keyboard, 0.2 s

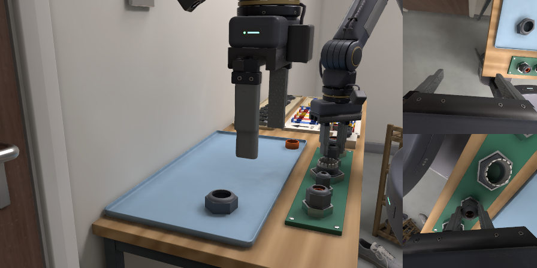R 315 292 858, 0 100 1, -97 0 -25, 32. L 69 113 400, 0 100 0, 41 0 91, 110. Base. Camera 1164, 0 28 96, 100 1 0

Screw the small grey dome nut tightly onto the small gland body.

R> w1 e23 x10
